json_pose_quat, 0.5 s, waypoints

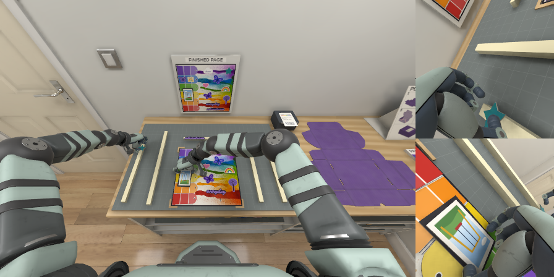R 472 109 16, -3 -1 -100, 3 100 -1, 35, tips 13 6 93, 13 71 92, 5 37 53, -8 37 47. L 612 349 41, 1 -1 -100, -90 43 -1, 18, tips 14 -18 90, 14 -61 91, 5 -36 62, -8 -34 56. Base. Head 0 50. Camera 133 2 681, 64 0 -77, 0 -100 0
{"right": {"position": [0.472, 0.109, 0.016], "rotation": [0.016, -0.017, -1.000, 0.005], "gripper": 0.035, "thumb": [0.013, 0.006, 0.093], "index": [0.013, 0.071, 0.092], "middle": [0.005, 0.037, 0.053], "ring": [-0.008, 0.037, 0.047]}, "left": {"position": [0.612, 0.349, 0.041], "rotation": [0.000, 0.534, -0.846, 0.007], "gripper": 0.018, "thumb": [0.014, -0.018, 0.090], "index": [0.014, -0.061, 0.091], "middle": [0.005, -0.036, 0.062], "ring": [-0.008, -0.034, 0.056]}, "base": [0.000, 0.000, 0.000], "head": [-0.002, 0.868]}

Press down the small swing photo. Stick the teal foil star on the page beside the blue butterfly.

{"right": {"position": [0.457, 0.081, 0.017], "rotation": [0.004, -0.017, -0.999, 0.036], "gripper": 0.034, "thumb": [0.013, 0.007, 0.093], "index": [0.013, 0.070, 0.092], "middle": [0.005, 0.036, 0.060], "ring": [-0.008, 0.035, 0.052]}, "left": {"position": [0.612, 0.349, 0.022], "rotation": [-0.008, 0.537, -0.843, 0.022], "gripper": 0.011, "thumb": [0.015, -0.023, 0.090], "index": [0.015, -0.056, 0.091], "ring": [-0.009, -0.034, 0.055]}}
